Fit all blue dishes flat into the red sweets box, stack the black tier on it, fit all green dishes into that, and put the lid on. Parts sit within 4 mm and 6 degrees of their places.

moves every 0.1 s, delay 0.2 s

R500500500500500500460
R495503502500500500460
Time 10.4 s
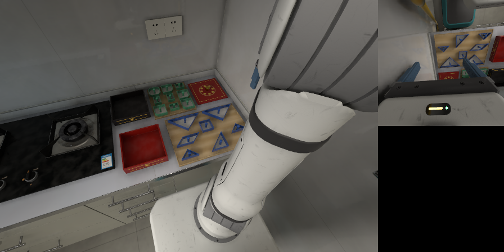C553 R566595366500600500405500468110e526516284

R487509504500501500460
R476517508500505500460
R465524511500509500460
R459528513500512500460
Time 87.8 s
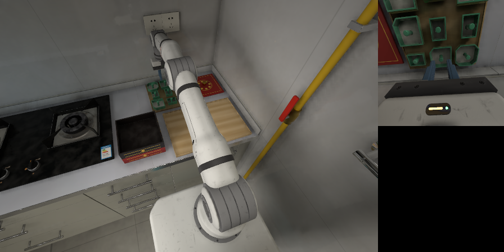C553 R463664458500600500405500468029e492589371

R500502500
hold
R500500500500500500479
hold
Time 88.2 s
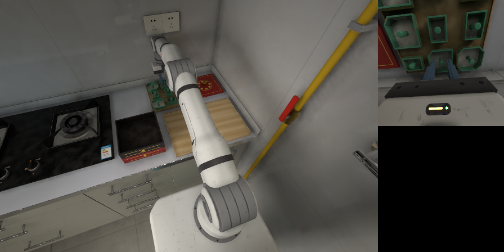C553 R463669458500600500405500468029e492590371

hold
hold
hold
hold
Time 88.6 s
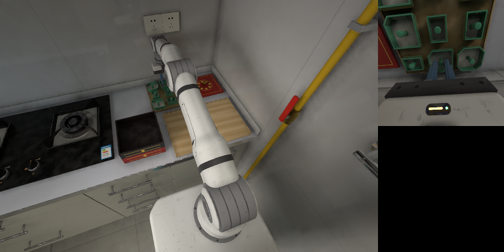C553 R463669458500600500405500468013e492591371

R500497500500500500495
R500489500
R500477498
R498462494
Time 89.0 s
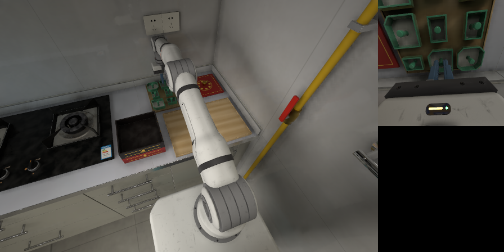C553 R463668458500600500405500468012e492591371

R496453487
R491456475
R486466463
R482480454
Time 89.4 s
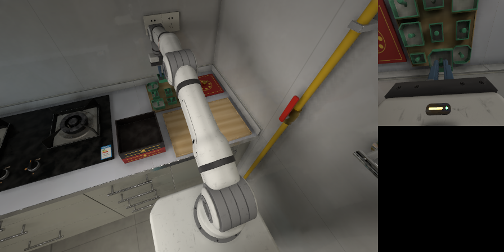C553 R462652454500600500405500468012e492581368

R481492450
R480498449
R480499449
R480499449
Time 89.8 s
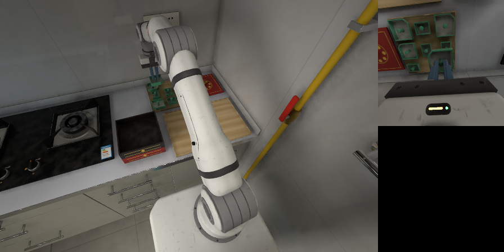C553 R454645435500600500405501468012e490559355

R480500449
R479500449
R479499449
R480499449
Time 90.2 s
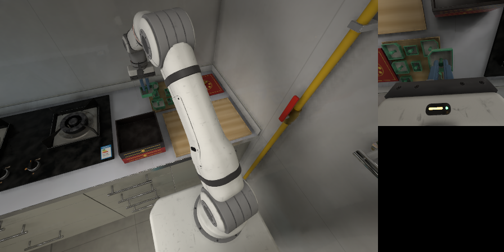C553 R446645416500600501405501468012e488546342

R480500449
R480500449
R480499449
R481500451
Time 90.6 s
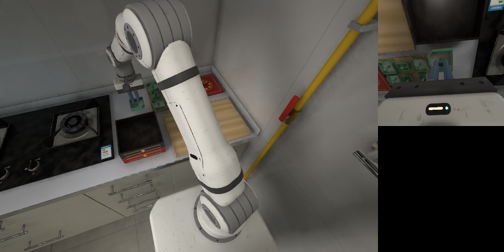C553 R436645391501600500405501468012e485538329

R483501456
R487502468
R492503480
R496504491
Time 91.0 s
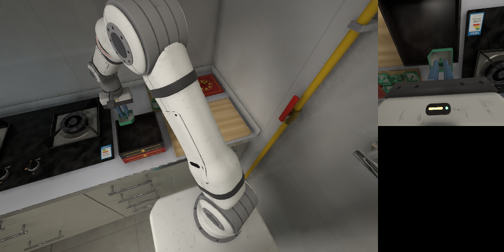C553 R429645372501600500405501468012e483533319

R499504498
R500502500
R500501500
R500500500
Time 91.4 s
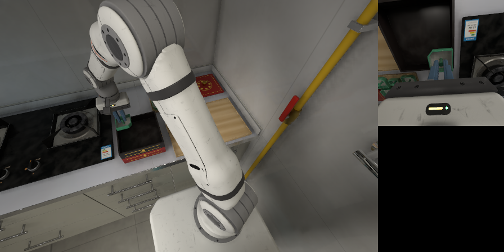C553 R427647368501600500405501468012e482533317

hold
hold
R500501500500500501500
R500504500
R500507500
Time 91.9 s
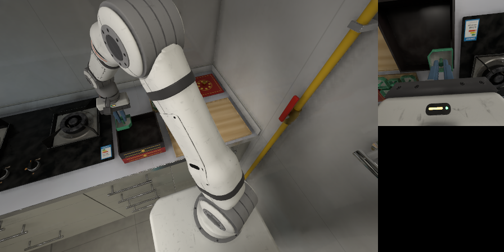C553 R427647368500600500405500468012e482533317

R499509500
R500510500
R500511500
R500511500
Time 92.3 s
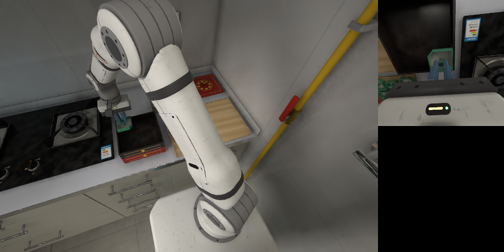C553 R427651368500600500405500468012e481534318

R500511500
R499510500
R497509501
R498507501
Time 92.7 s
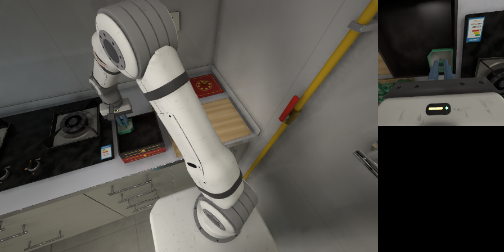C553 R427656368500600500405500468012e479536319

R499505501
R500502500
hold
hold
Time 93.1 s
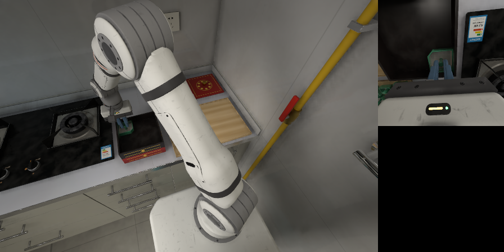C553 R426659369500600500405500468012e478537321

R500500500500500500510
R500500500500500500509
hold
hold
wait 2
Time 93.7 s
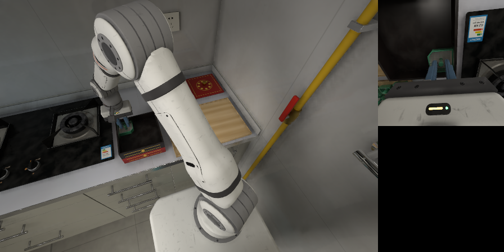C553 R426659369500600500405500468020e478537321

R501495500
R501485500
R508481509
R519484525500501500500
R528491538500502500500
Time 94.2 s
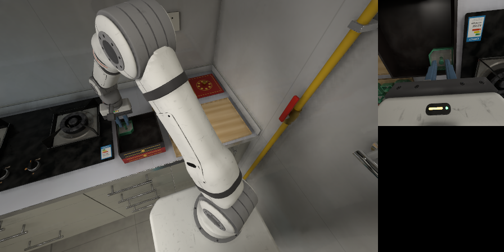C553 R427655369500600500405500468021e479536320

R531495542500504500500
R532498541500504500508
R532500542500504500500
R532501542500504499500
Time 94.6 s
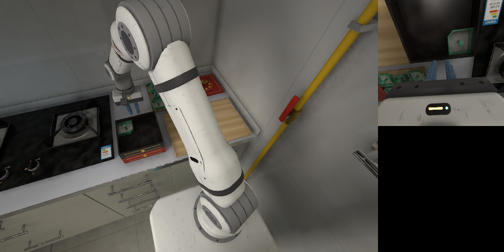C553 R438651385499600500404499472021e485536325

R532500542501505499500
R532499541501505500500
R532499541501504500500
R532500542500504500500
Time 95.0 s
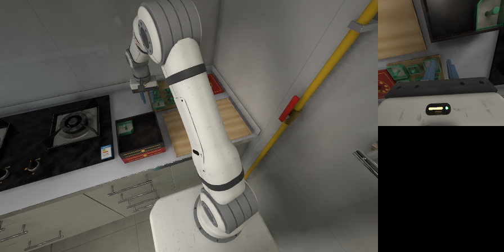C553 R452651403500600500402500478029e490539334

R532500542500504500500
R532500542500504499500
R532499542501504499500
R531500542501505500500
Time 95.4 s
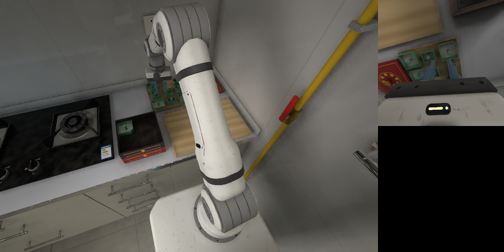C553 R466651420499600500401499484029e496545344

R532500541501505500500
R531504539500504500500
R527509536500503500500
R520514528
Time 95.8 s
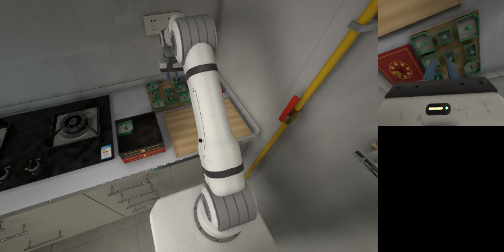C553 R480651438500600500400500491029e501553354

R511515515
R504511505
R501506501
R501504500
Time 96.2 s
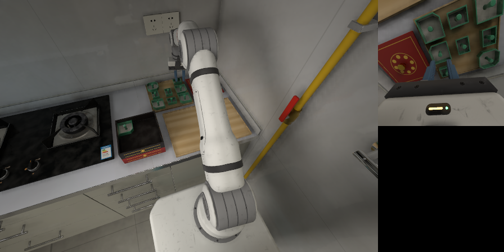C553 R487657448500600500400500493029e505563362

hold
hold
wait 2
R500506497500501500500
R500513495
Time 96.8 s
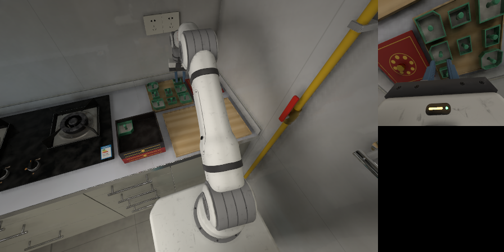C553 R487659448500600500400500493029e505564363

R500519495
R500521496
R500517498
R500510499
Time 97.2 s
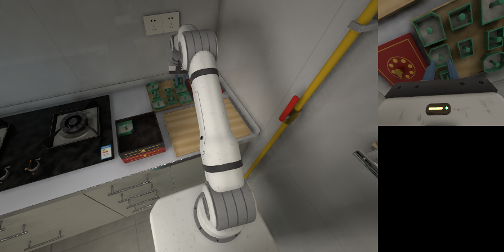C553 R487664447500600500400500494029e505565364

R500504500
hold
hold
R500499500500500500479
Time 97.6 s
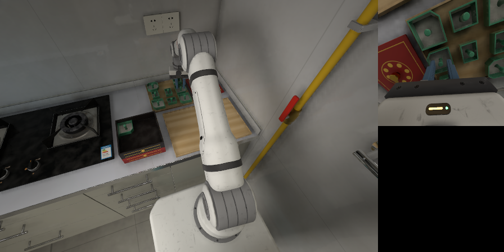C553 R487669446500600500400500494029e504567365

hold
hold
hold
hold
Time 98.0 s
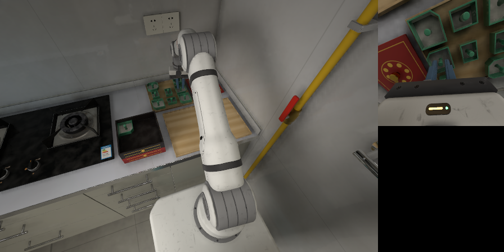C553 R487669446500600500400500494014e504567365

hold
R501498499500500500495
R500489499
R500477499
R497462495500498500500
R494453488500494500500
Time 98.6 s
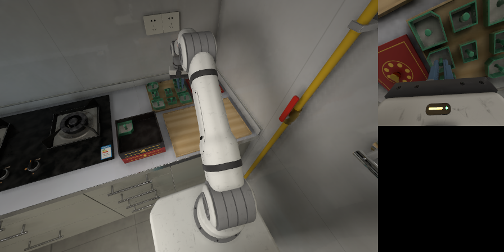C553 R487667446500600500400500494011e505566364

R489457477500488500500
R485468468500483500500
R481482462500481500500
R480492459500481499500
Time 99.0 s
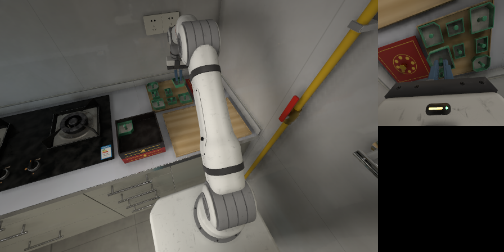C553 R485650441500600500401500484011e504555357

R479498458500481499500
R479499458499481500500
R479500459499481500500
R479500459499481500500
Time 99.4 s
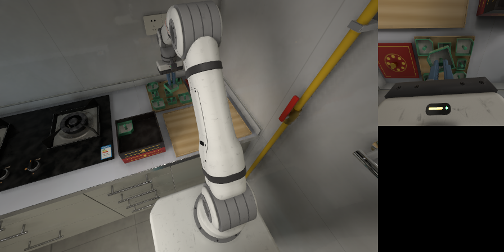C553 R476645424500600501410501457011e501543344

R479500458500481500500
R479499458500481500500
R479499458499481500500
R479500459499481500500
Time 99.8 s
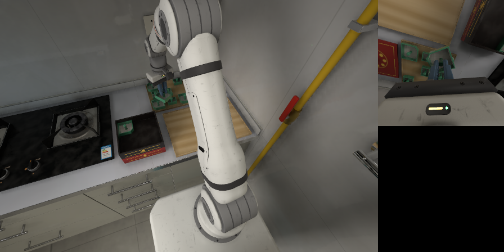C553 R468645409500600500423500436011e499536334

R480500459500481500500
R480499458500481500500
R479499458499481500500
R479500458499481500500
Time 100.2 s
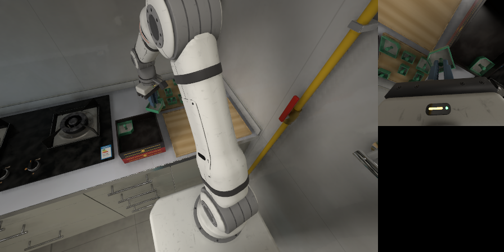C553 R458645389500600501447501415011e496530324

R479500459500481501500
R479500459500481501500
R479500458499481500500
R479500458499482500500
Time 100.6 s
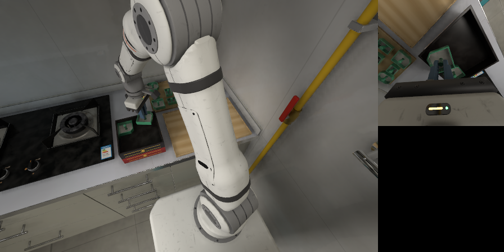C553 R449645371500600501473501404011e495527314

R479500458500484500500
R480500459500487500500
R484502469499493500500
R490504481499497500500
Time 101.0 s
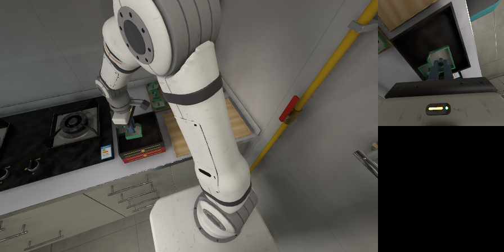C553 R440645353500600501499501400011e493525306

R496504492
R499503498
R500502500
hold
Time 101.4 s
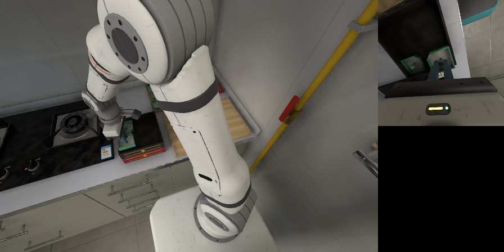C553 R435647344500600500507500400011e491524303

hold
hold
R500502500
R500504501
R500506501
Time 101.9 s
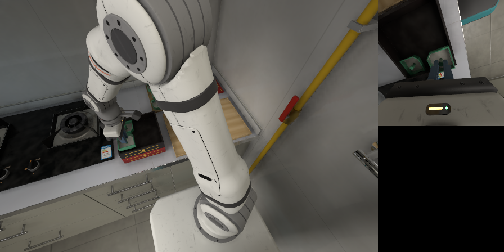C553 R435647343500600500506500400011e490525303

R500509500
R500511500
R500511500
R500511500
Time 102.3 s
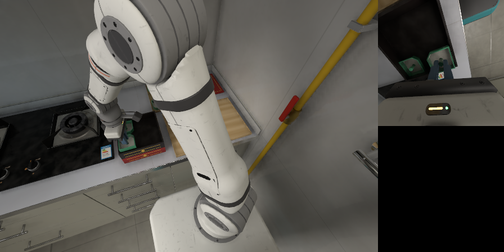C553 R435650344500600500506500400011e489526304

R500511499
R499510498
R499508498
R499507498
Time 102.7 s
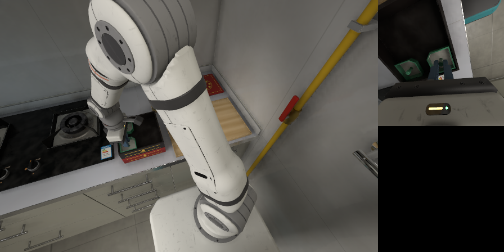C553 R435655344500600500506500400011e486527306

R500505499
R500502500
hold
hold
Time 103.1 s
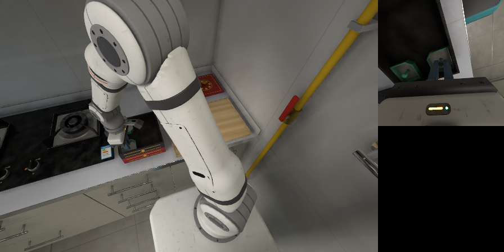C553 R435658343500600500506500400011e484528307

R500500500
hold
hold
hold
R500500500500500500510
R500500500500500500509
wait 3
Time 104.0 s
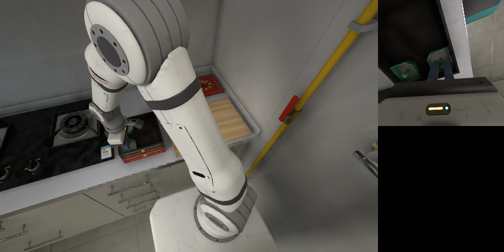C553 R435658343500600500506500400018e484528307

hold
R500496500
R500488501
R505483508
R516485523
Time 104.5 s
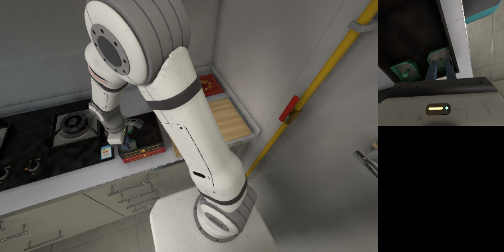C553 R435657343500600500506500400020e484528307

R526490538
R530495544
R530498544500501500508
R530500544
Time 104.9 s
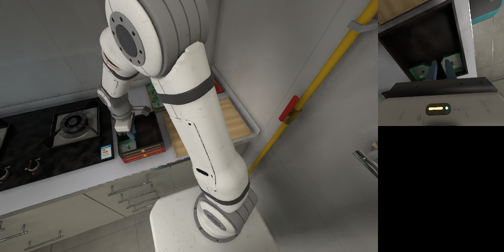C553 R441652352500600500506500400020e490526308

R530500545501500500500
R530500545
R530500544
R530500545
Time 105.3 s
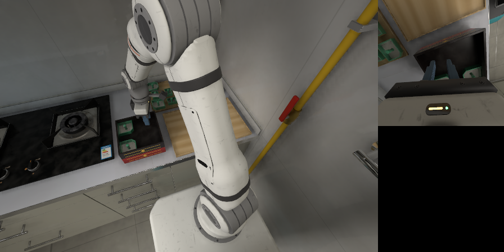C553 R455651373499600500506500400028e495528317

R530500545
R530500545
R530500544
R530499544
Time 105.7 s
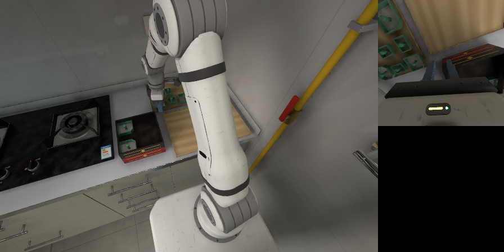C553 R468651392499600500506500400028e499531327

R529499544
R529500544
R529503543
R527508540
